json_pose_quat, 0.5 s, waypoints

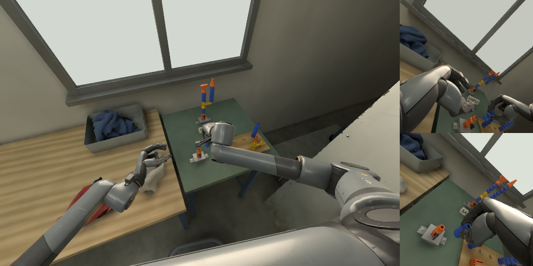R 549 -126 948, 6 -2 -100, 100 8 6, 8, tips 17 35 123, 25 58 124, 6 60 125, -14 43 56. L 488 68 995, 34 -92 -18, -94 -35 0, 33, tips 17 -22 124, 26 -72 125, 6 -72 125, -13 -40 67. Base. Head -10 51. Camera 125 -13 1542, 62 -11 -78, -17 -98 0
{"right": {"position": [0.549, -0.126, 0.948], "rotation": [0.027, 0.678, 0.734, 0.014], "gripper": 0.008, "thumb": [0.017, 0.035, 0.123], "index": [0.025, 0.058, 0.124], "middle": [0.006, 0.060, 0.125], "ring": [-0.014, 0.043, 0.056]}, "left": {"position": [0.488, 0.068, 0.995], "rotation": [0.367, 0.630, -0.437, 0.526], "gripper": 0.033, "thumb": [0.017, -0.022, 0.124], "index": [0.026, -0.072, 0.125], "middle": [0.006, -0.072, 0.125], "ring": [-0.013, -0.040, 0.067]}, "base": [0.000, 0.000, 0.000], "head": [-0.175, 0.888]}

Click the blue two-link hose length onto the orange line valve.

{"right": {"position": [0.543, -0.081, 0.945], "rotation": [0.027, 0.678, 0.734, 0.013], "gripper": 0.000, "thumb": [0.018, 0.046, 0.120], "index": [0.024, 0.052, 0.123], "middle": [0.006, 0.051, 0.120], "ring": [-0.013, 0.042, 0.057]}, "left": {"index": [0.025, -0.072, 0.125]}, "head": [-0.178, 0.888]}
